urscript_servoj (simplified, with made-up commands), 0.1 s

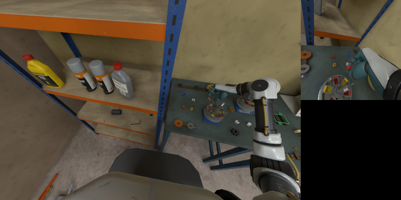R joints 26 39 103 76 -88 -23, 503 -284 136, -1 24 -97, 70 70 17, 3, tips 15 31 124, 16 55 125, 7 44 64, -10 41 57, -21 41 52. Torso joints 360. Base. Head 9 51. Camera 81 7 604, 60 10 -79, 15 -99 -1
servoj([0.4599, 0.6757, 1.8043, 1.3223, -1.5332, -0.3972])
rq_move(246)
set_thumb([0.015, 0.031, 0.124])
set_index([0.016, 0.055, 0.125])
set_middle([0.007, 0.044, 0.064])
set_ring([-0.010, 0.041, 0.057])
set_little([-0.021, 0.041, 0.052])
set_torso([0.360])
set_base([0.000, 0.000, 0.0000])
set_head([0.1539, 0.8846])

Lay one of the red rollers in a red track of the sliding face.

servoj([0.4205, 0.8762, 1.7079, 1.5972, -1.4260, -0.6682])
rq_move(255)
set_thumb([0.016, 0.043, 0.120])
set_index([0.018, 0.045, 0.121])
set_middle([0.007, 0.045, 0.064])
set_ring([-0.011, 0.042, 0.056])
set_little([-0.021, 0.041, 0.051])
set_base([0.000, 0.000, 0.0001])
